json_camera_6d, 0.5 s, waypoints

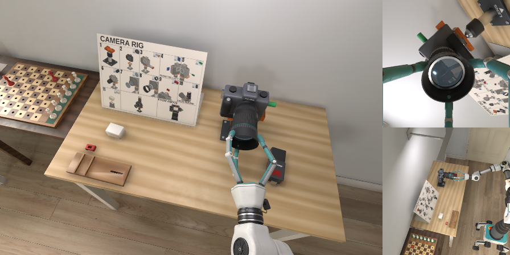R 157 36 638, 7 -82 57, -95 11 28, 79, tips 0 -43 199, 43 24 199, -36 27 199. Base. Camera 767, 2 -53 -85
{"arm": {"position": [0.157, 0.036, 0.638], "rotation": [0.289, 0.561, 0.776, -0.955, 0.107, 0.278], "gripper": 0.079, "thumb": [0.000, -0.043, 0.199], "index": [0.043, 0.024, 0.199], "middle": [-0.036, 0.027, 0.199]}, "base": [0.000, 0.000, 0.000]}

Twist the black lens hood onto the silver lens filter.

{"arm": {"position": [0.157, 0.037, 0.639], "rotation": [0.331, 0.558, 0.761, -0.941, 0.131, 0.313], "gripper": 0.084, "thumb": [0.000, -0.046, 0.199], "index": [0.046, 0.025, 0.199], "middle": [-0.039, 0.029, 0.199]}, "base": [0.000, 0.000, 0.000]}
